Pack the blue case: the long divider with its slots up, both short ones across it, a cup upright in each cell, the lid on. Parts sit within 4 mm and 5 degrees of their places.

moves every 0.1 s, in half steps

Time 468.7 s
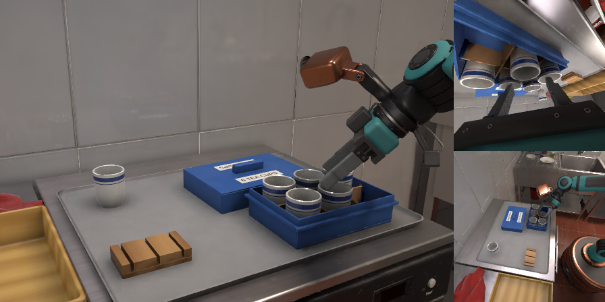C518 R540568426437575518473500404065

R379484522500500500512
R373490522
R373494522
R371494523
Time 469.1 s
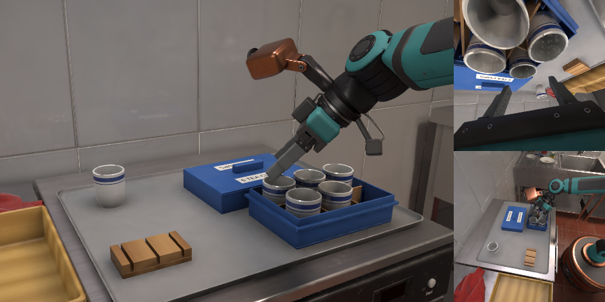C518 R518566431437576518473500404077

R373496522
R373496522
R373496522
R373496522
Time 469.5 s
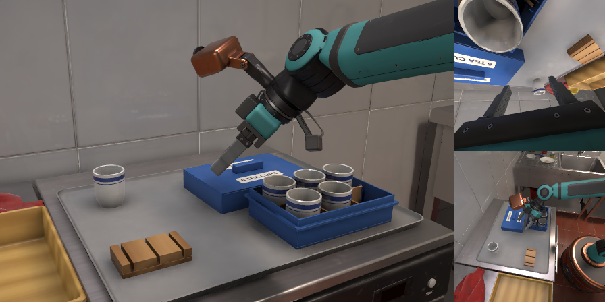C518 R496566435437576518473500404077

R374496524
R374496524
R374494524
R377494523
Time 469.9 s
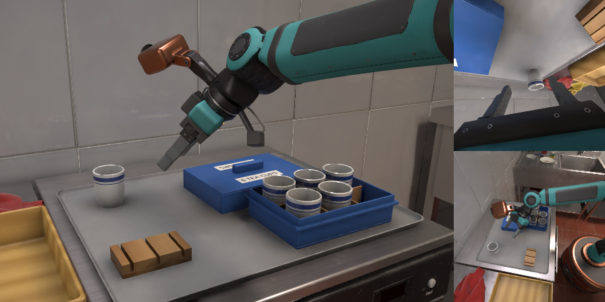C518 R473566440437576518473500404077

R383496520
R397500519
R414504516
R438510513
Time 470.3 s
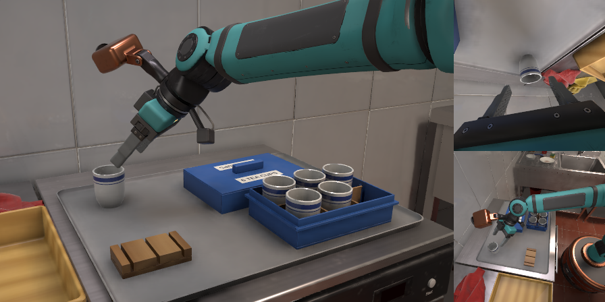C518 R454566444437576518473500404077

R460514508
R479510502
hold
hold
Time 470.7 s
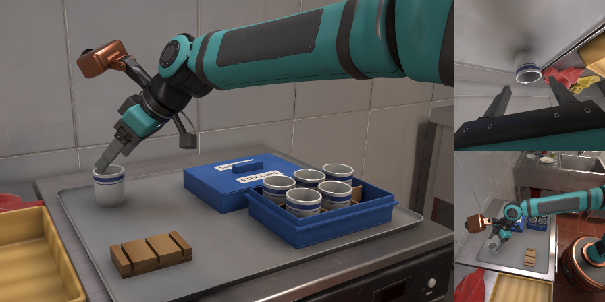C518 R448569445437575518473500404077

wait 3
R504496498
hold
hold
R496514502
R488530503
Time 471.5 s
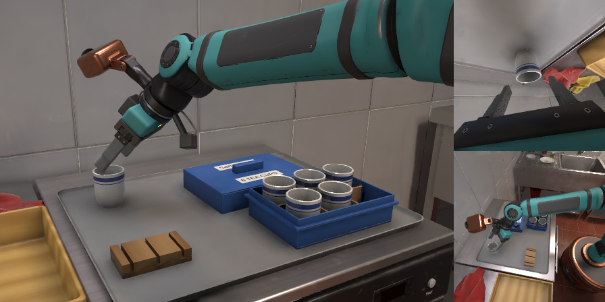C518 R448569445437575518473500404077

R483540505
R484532502
R492518501
hold
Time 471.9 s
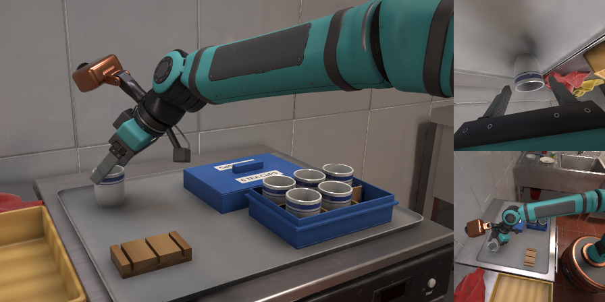C518 R446575446437575518473500404077

hold
hold
R503496497498500501474
hold
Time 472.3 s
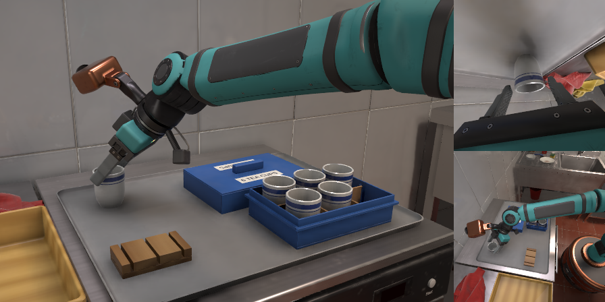C518 R445576446437575518473500404063

hold
R502496499
hold
R502496499500500500495
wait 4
R510478498
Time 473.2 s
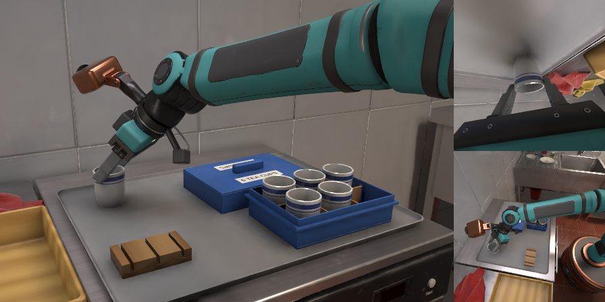C518 R445576446437575517473500404056

R523460497
R553444493
R587446490
R612452488
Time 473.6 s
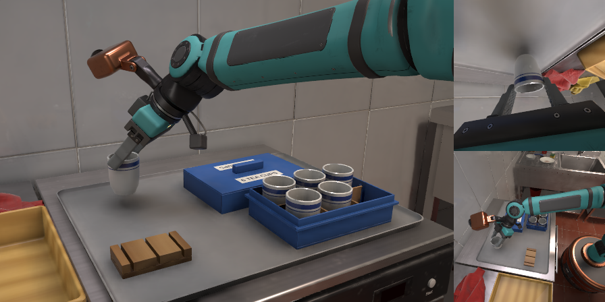C518 R453569445436575517473500404056

R624460485
R628464486
R628464484
R629464483
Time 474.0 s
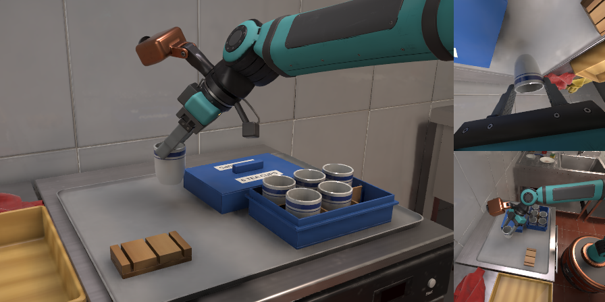C518 R477562442436575517473499404056

R628464486
R628466486
R628464486
R628464486
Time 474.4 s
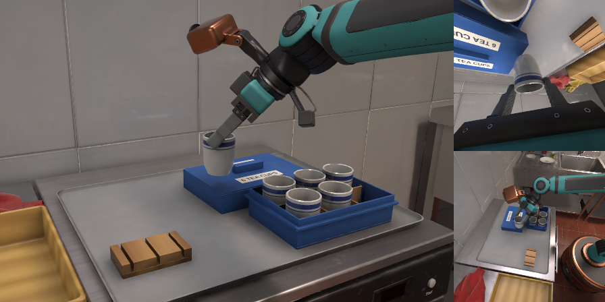C518 R499556440436575517473500404056

R628464486
R628466486
R628466486
R628464486
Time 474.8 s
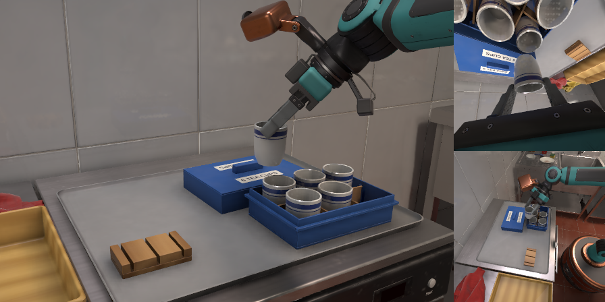C518 R521551438436575517473500404056

R628466486
R628470486
R628476486
R626492486
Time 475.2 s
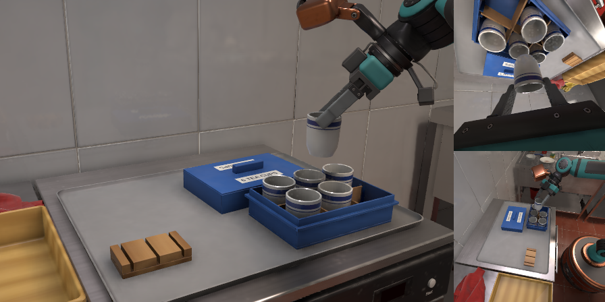C518 R543546435436575517473500404056

R620508487
R596530491
R569546493
R537552495
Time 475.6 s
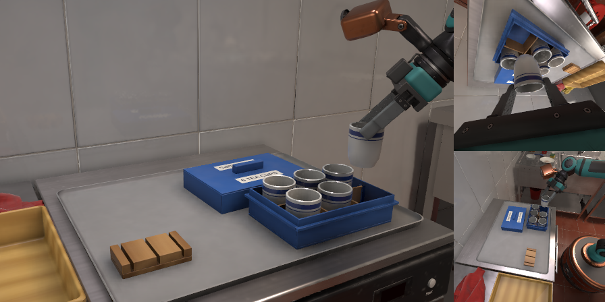C518 R559552434436575517473500404056

R518546497
R506526498
hold
hold
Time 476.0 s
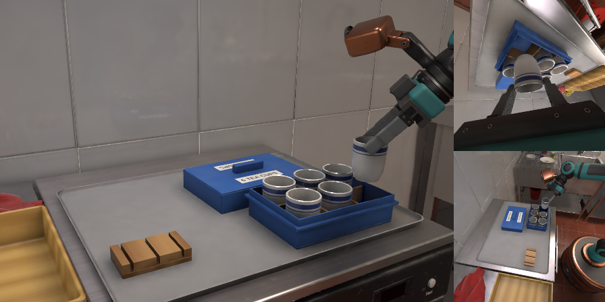C518 R560557434437575517473499404056

hold
hold
hold
R498498496
R497498497
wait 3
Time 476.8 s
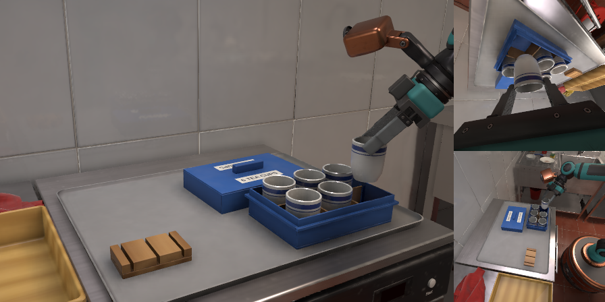C518 R560557434437575517473499404056

R501512497
R501528497
R502546499
R502552499
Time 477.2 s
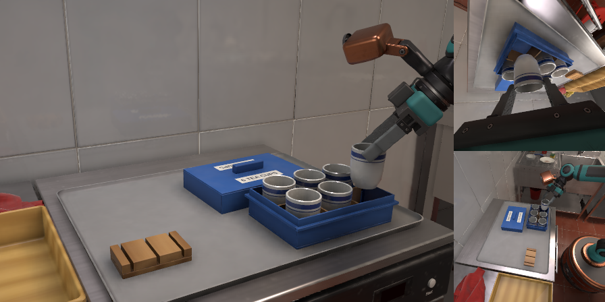C518 R560561434436575517473500404056

R501556497
R501554497
R499548498
R499538498
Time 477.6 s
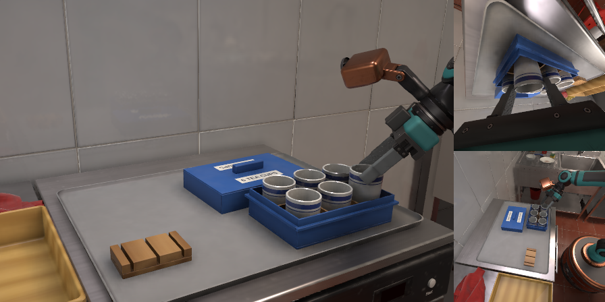C518 R560571434436575517473499404056

R499526498
R501516497
hold
hold
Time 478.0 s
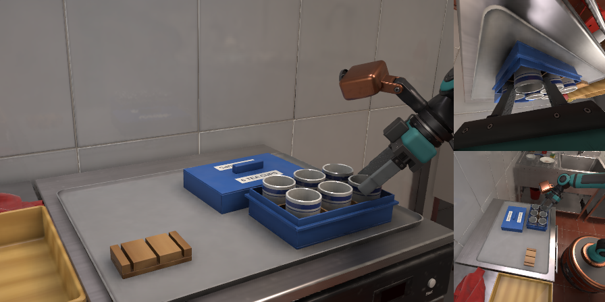C518 R560575434436575517473499404056

hold
R500498500500502500510
R500498500500502500509
hold
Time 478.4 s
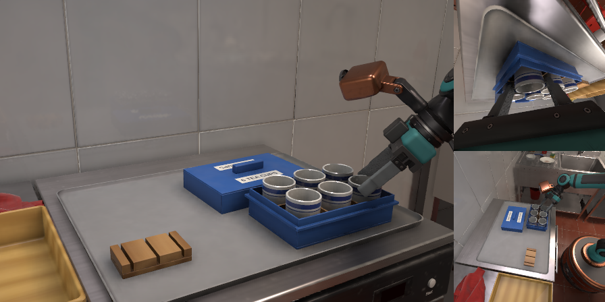C518 R560575434437575518473499404065

R501498497
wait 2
R499478498
R494458502500502500500
R468448517499512498500
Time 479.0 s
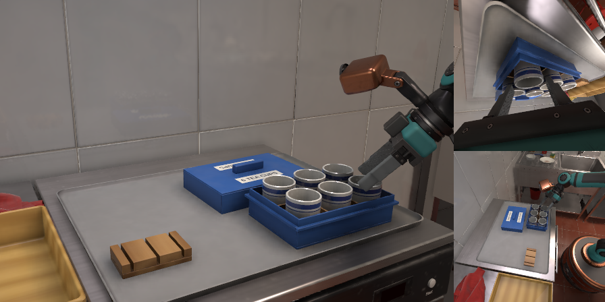C518 R560571434437575518472499404065

R438454534499524498523
R410470550499536498500
R402482556502542499500
R402490556502544499500
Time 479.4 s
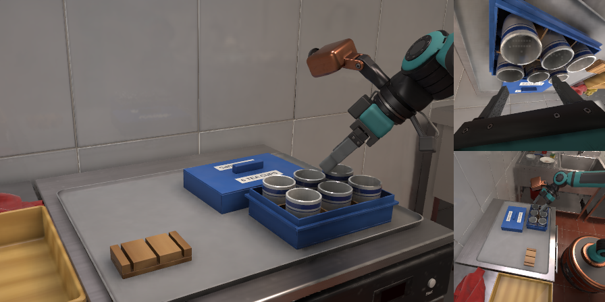C518 R545566443443577530453499412088

R404492555502544499500
R406494554502544499500
R406494556502544499500
R408498555502542499500
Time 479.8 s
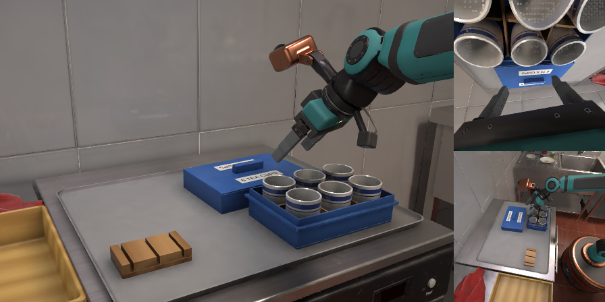C518 R529566452454577544431500427088

R412502554500540500500
R423510549500534500500
R437516541500528500500
R457522531502520499500
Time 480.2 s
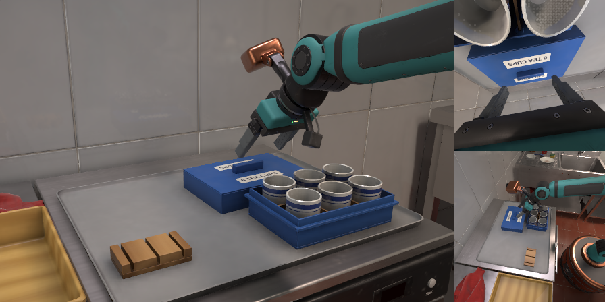C518 R515568461464578551418500442088

R472520522503514501500
R489514511
R499506503501504502500
R502500499
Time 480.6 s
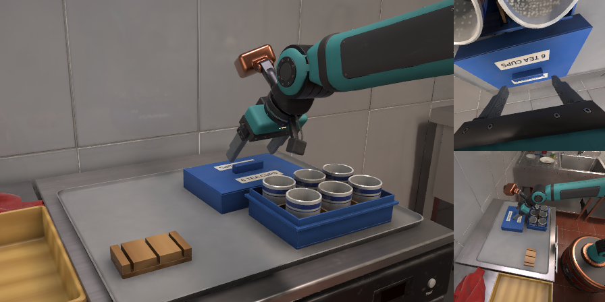C518 R513571463466577554415500447088

hold
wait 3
R504496500
hold
hold
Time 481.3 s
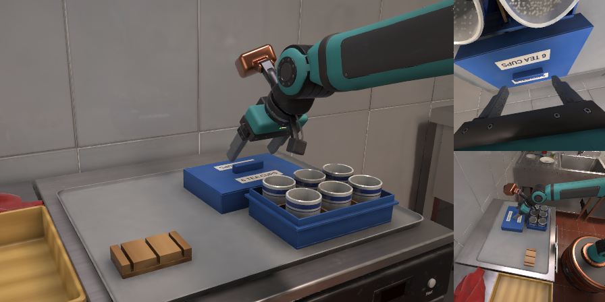C518 R513571464466577554415500447088

R504498498
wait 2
R498514505
R492528512
R489540515499500498500
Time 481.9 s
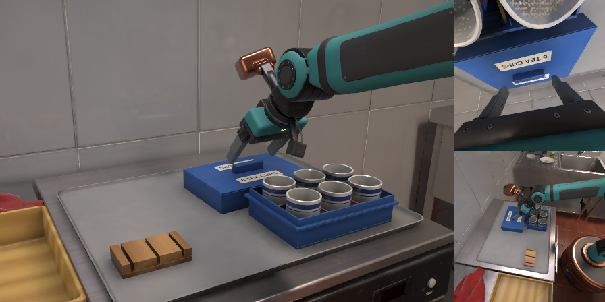C518 R513573464466577554415500447088

R492532512
R496518506500500500500
hold
hold
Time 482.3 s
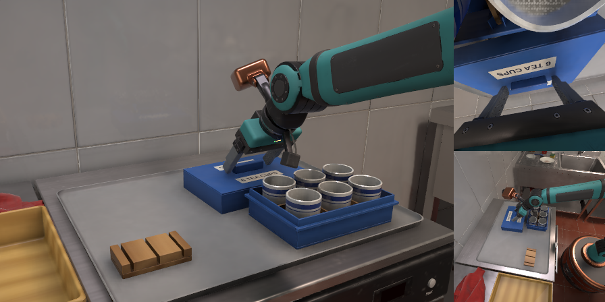C518 R511578466466577554415500447088

hold
R502496499500500500473
hold
hold
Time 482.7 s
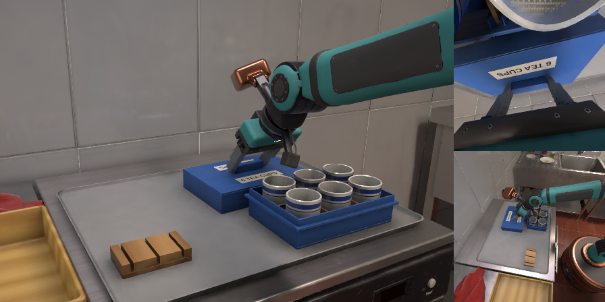C518 R511578466466577554415500447069

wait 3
R504478498
R505456496
R508424492500502500500
R514402486
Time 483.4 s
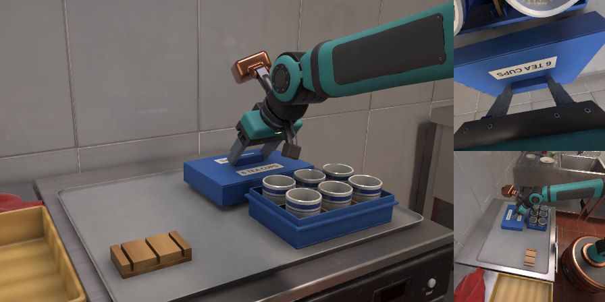C518 R511574466466578553415500447069

R525390472
R541394457503502501500
R557414439503504501500
R571440425
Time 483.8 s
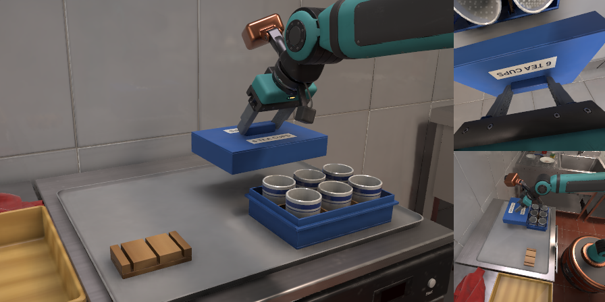C518 R517555460467577555415500448069

R580470415500504500500
R585490408
R584504411497504499500
R578508416
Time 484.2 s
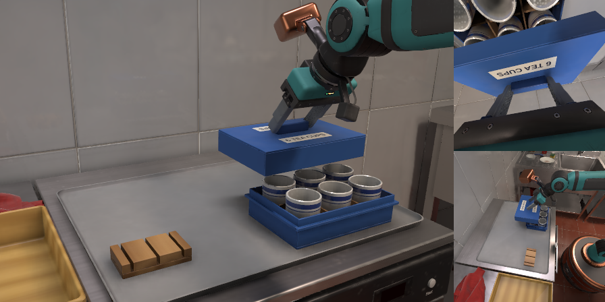C518 R531552445468577555414500450069

R566514429
R553520441500502500500
R536524461
R520524476
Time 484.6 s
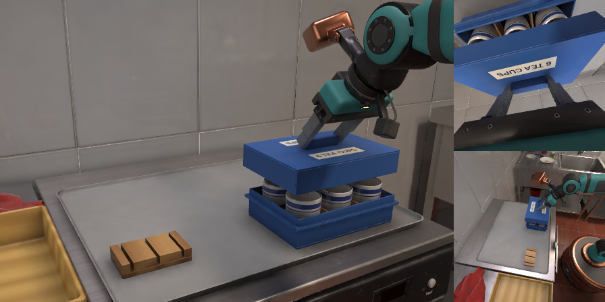C518 R541556434469577555413500451069

R509516490
hold
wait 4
R499496498
hold
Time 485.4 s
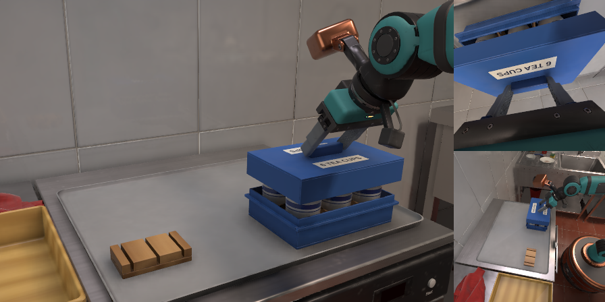C518 R542558433469577555413500451069

hold
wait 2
R501500497
R501504497
R501508497
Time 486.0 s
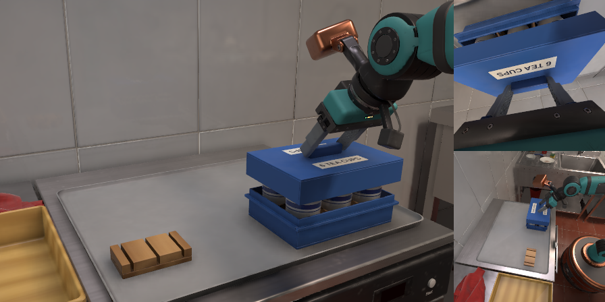C518 R542559433469577555413500451069

R502508499
R502510499
R502510499
R501510497
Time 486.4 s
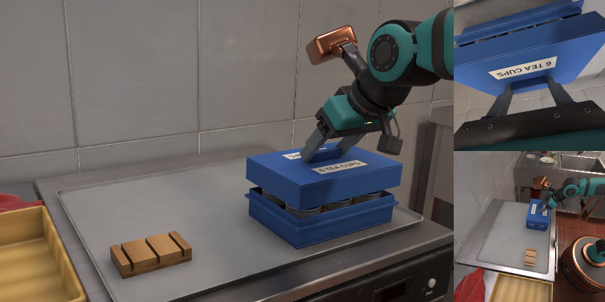C518 R542561434469577555413500451069

R501508497
R501508497
R501510497
R501510497
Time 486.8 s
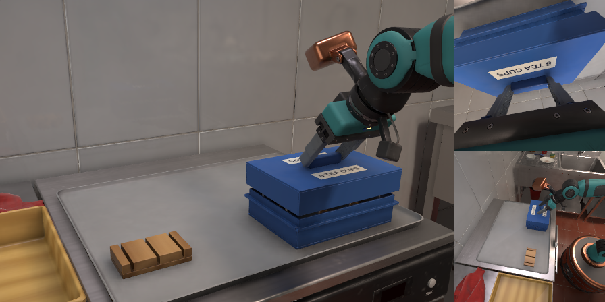C518 R542563433469577555413500451069

R501510497
R501510497
R501510497
R501510497
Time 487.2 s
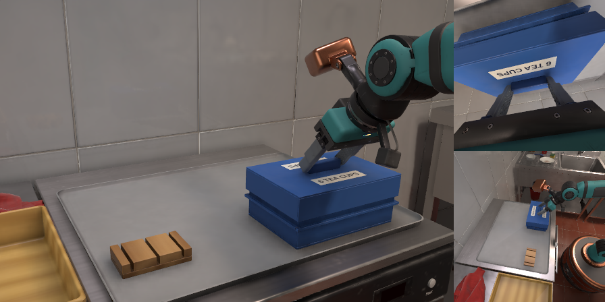C518 R542566433469577555413500451069

R501510497
R502510499
R502508499
R502504499
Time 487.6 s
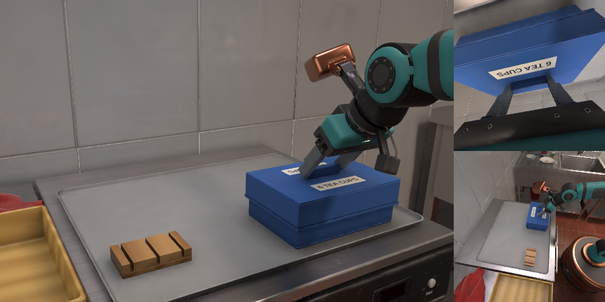C518 R542568433469577555413500451070

hold
R501500497
hold
hold
R501496497
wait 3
R502498499500500500512
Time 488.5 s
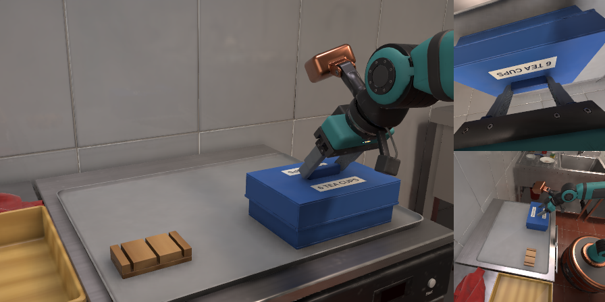C518 R542568433469577555413500451070

hold
hold
hold
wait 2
R501478497
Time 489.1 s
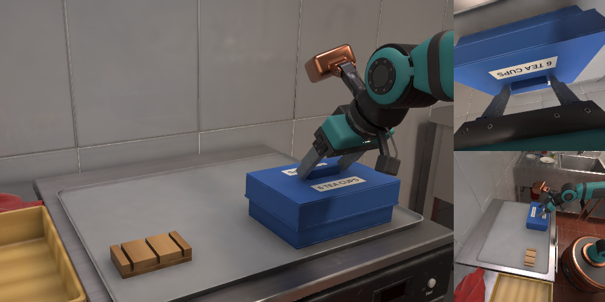C518 R542568433469577555413500451081

R502456495
R505422487
R512402476
R521390463
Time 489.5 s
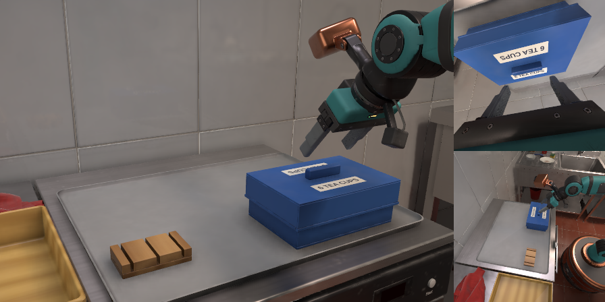C518 R543555431469577555413500451081

R528392452
R529406451
R527424454
R520444466
